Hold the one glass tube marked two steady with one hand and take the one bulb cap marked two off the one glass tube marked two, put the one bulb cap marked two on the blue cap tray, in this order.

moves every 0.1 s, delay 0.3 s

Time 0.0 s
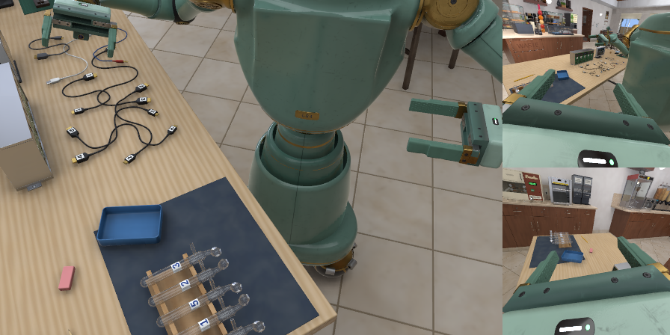C549 R419622429516507401407467483110e457652528 L568619370405506530530515594110e660643408

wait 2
R497499500499501498500
R493499501498502495500e500499501
R489499501497503492500e500496503
R484499501495504489500e500496503 L500499501
R479499502494505486500e500497502
R474499501493507483500e498497501
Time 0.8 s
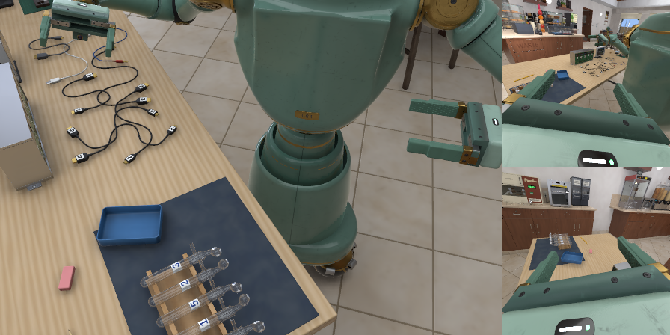C549 R417622429514504401405472485110e457651528 L568619370405506530530514594110e660643408

R473497496490507481500e495499498
R477490485486505480500e489505491
R486479472483501481500e481511481
R494470461481498481500e475514472
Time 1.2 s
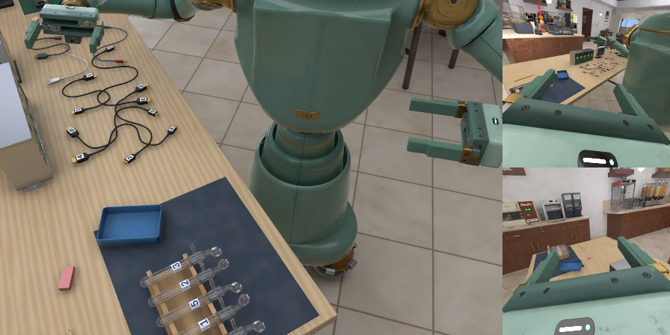C549 R407621429505491401400494495110e456650528 L568619370405506530530514594110e660643408

R497465456480496479500e472514466
R499463455481495477500e470511462
R501464453484493475500e469507460
R509469449489490471500
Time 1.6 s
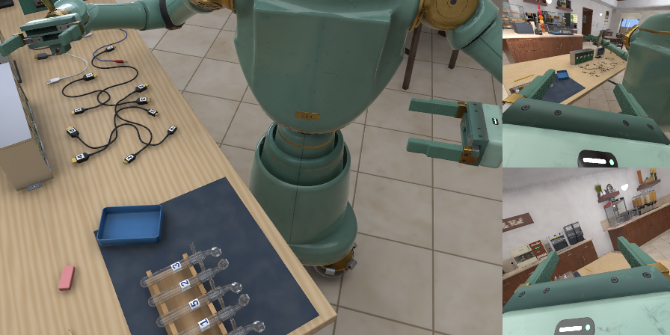C549 R401611415499465406403523492110e445655517 L568619370405506530530515594110e660643408

R526485447495483468500
R547501447500476467500
R560512450504473467500
R568517456508471466500
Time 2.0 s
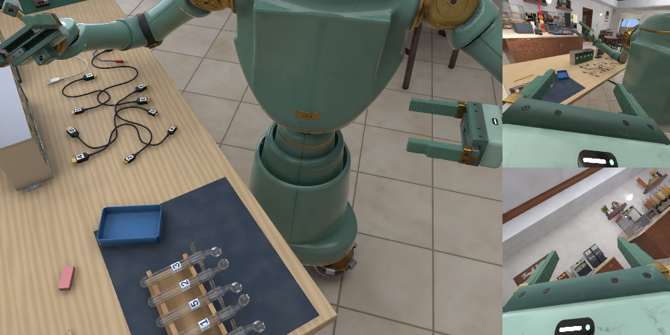C549 R404597394493448415422556472110e432657499 L568619370405506530530514594110e660643408

R572521462512471467500
R568525466516475470500
R552530464518484475500
R534536458521492482500e494500461
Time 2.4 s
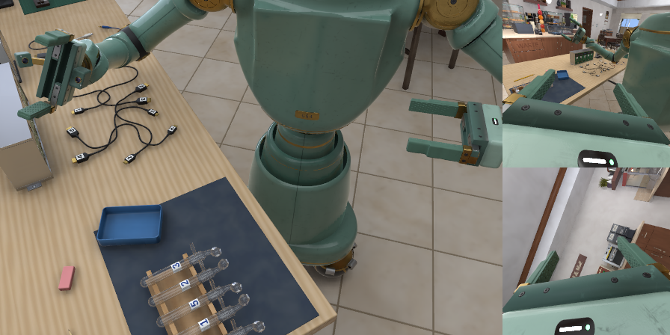C549 R430604372505456410476587456110e427657486 L568619370405506530530514594110e660643408

R529541456524495488500e496499457
R535546459527493492500e497496456
R543547467529491497500e498492456
R549546476529489502500e498488456
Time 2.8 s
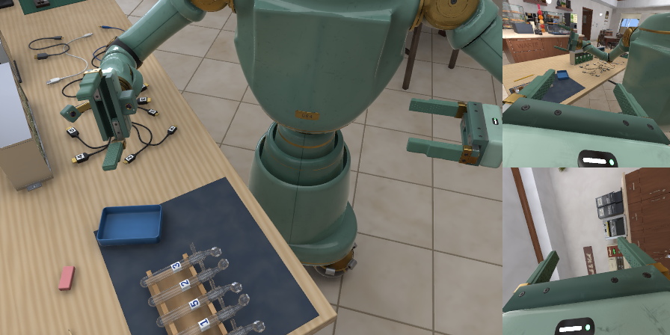C549 R450618354511480403516597482110e425658470 L568619370405506530530514594110e660643408

R551545485528486506500e498484456
R549543494528485510500
R544539503526484513500
R537535510525483516500e500475463
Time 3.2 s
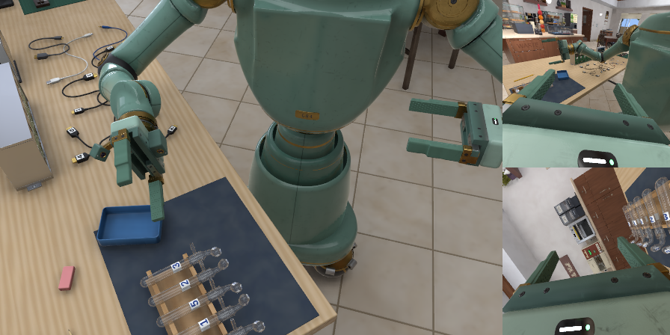C549 R469639340524521405518595526110e426654451 L568619370405506530530515594110e660643408

R525530510523485517500e502473464
R509522502520490518500e507475464
R496512491518495518500
R489502486515498517500
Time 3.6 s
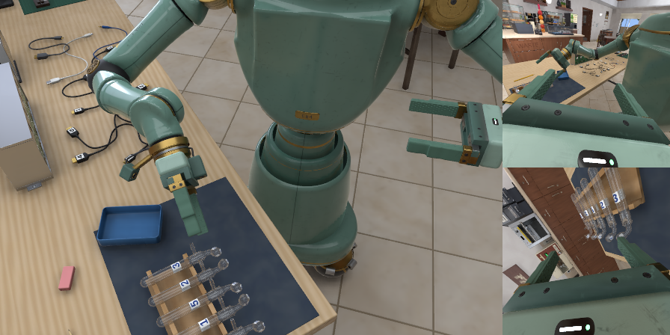C549 R486657341535560428490579561110e426645434 L568619370405506530530515594110e660643408

R487495486512499517500
R486491488510499516500
R487488491509500515500
R489487493508500513500
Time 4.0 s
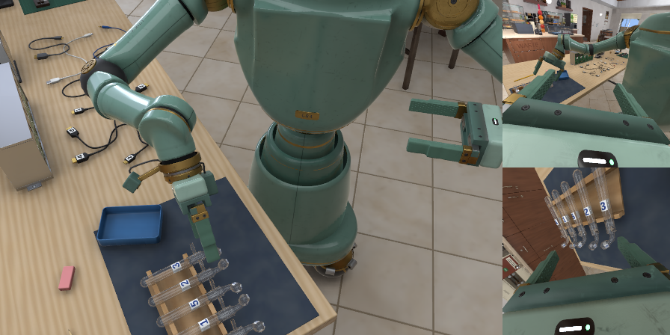C549 R484661337520583449468555577110e432634419 L568619370405506530530514594110e660643408

R490486494506499512500
R491486495504499510500
R492487496503500508500
R494490498503500507500
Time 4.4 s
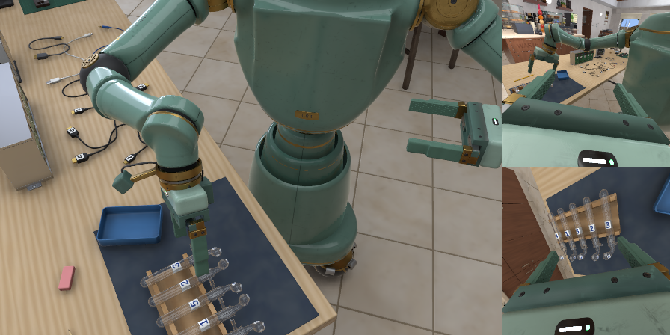C549 R479656333501592460457536583110e437625410 L568619370405506530530514594110e660643408

R496493499502500505500
hold
hold
hold
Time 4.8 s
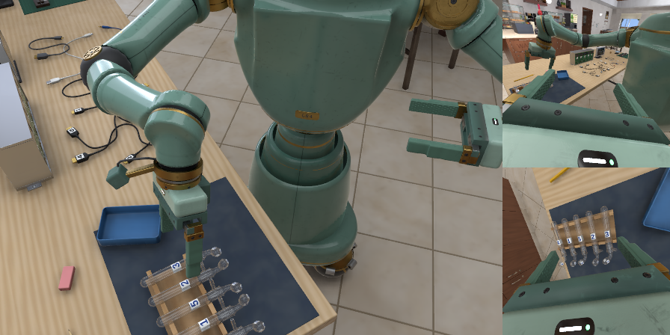C549 R476651332490593465453527584110e440619407 L568619370405506530530514594110e660643408

hold
hold
R500499501
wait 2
R500499500500500500497 L495501498503497498497
R500500500 L489503494506495496491
R501501501500500500497 L484505492508493495500
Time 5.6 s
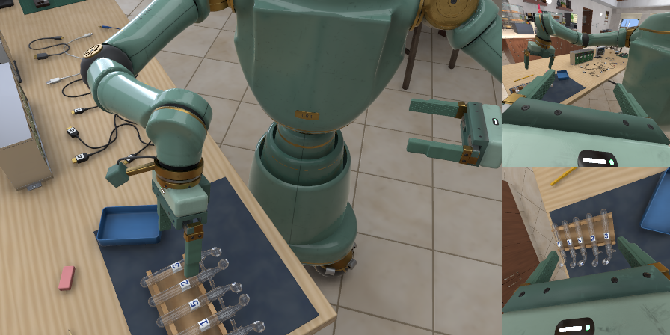C549 R475651332490593465453526584110e440619407 L568619370405506530530514594110e660643408

R501502501500500500493 L481507490510490494494
R500502501 L480508489511489493500
R500501501500500500495 L479508489512489493494
R500502500 L479508488512488492500
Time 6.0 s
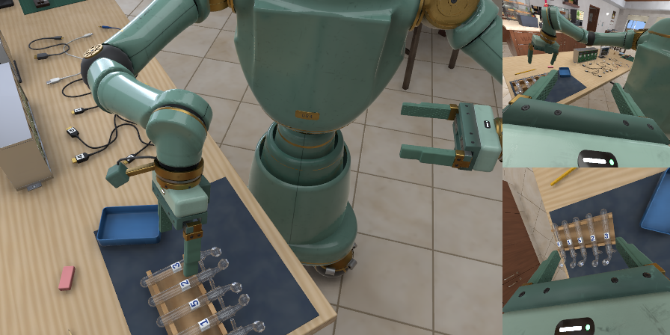C549 R476651332490593466453526584100e440620407 L563621367403510522523503597095e659643406

R500502500500500500495 L479508488512488492494
R500502501 L479508489512489493500
R500502501500500500493 L479509489512489493494
R500503500 L480508488512488492500
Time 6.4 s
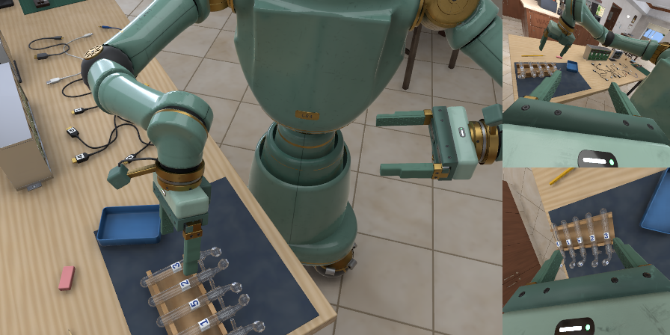C549 R476652332490593466453526584090e440620407 L553625362402518509506483598083e657641402

R500503500500500500493 L480508488512488492494
R500503501 L480508489512488493500
R500503501500499500493 L480508489512488493494
R500503501 L480508489512488492500
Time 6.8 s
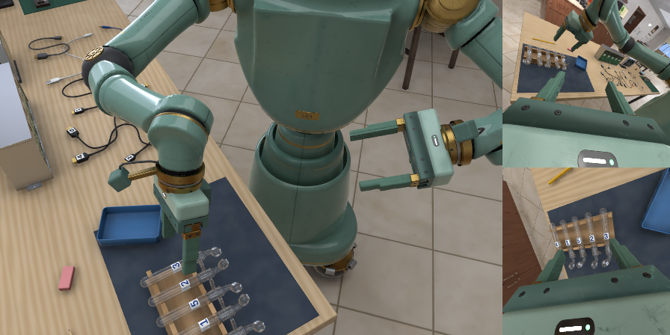C549 R476654332489593466453526584076e440621407 L544629357404529497487466593071e652639395

R500503500500500500493 L480509489512489492494
R501503500 L480509489512489492500
R501503501500500500493 L481509490512488492494
R500503501 L481508490512488493500
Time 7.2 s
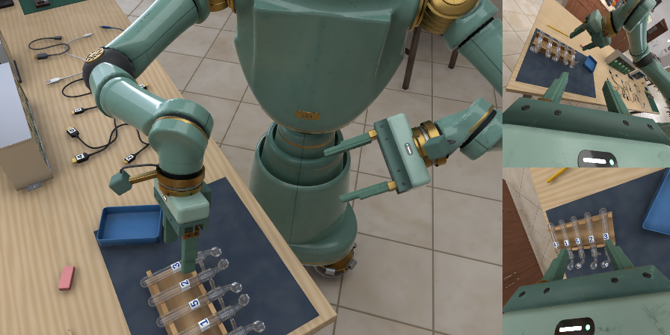C549 R476655332490593466452525584062e440622407 L535632352409541488468452582059e644636388

R500503501499500499494 L481508491512489493495
R500503501 L481509491512489492500
R500503500500500500494 L481509491512489492494
R500503500 L481509491511490493500
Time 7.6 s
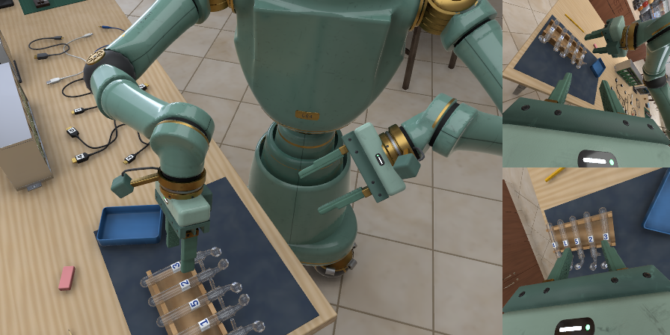C549 R476657332490593466452526584049e440623408 L526637348417554482449443564048e633634380

R501502501500500500495 L481510491512490493495
R500502501 L481511492512489492500
R500502500500500500496 L481512493512489492495
R500502500 L482513493512489493500
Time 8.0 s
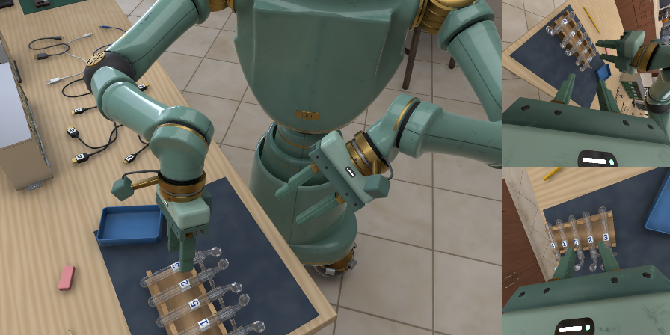C549 R476659332490593466452526584038e440624408 L517642343427566481434439544037e621630374

R501502501500500500497 L483516493512489493496
L485519494511490493500
R500501501500500500497 L486520496510491493500
L490520498508493495500
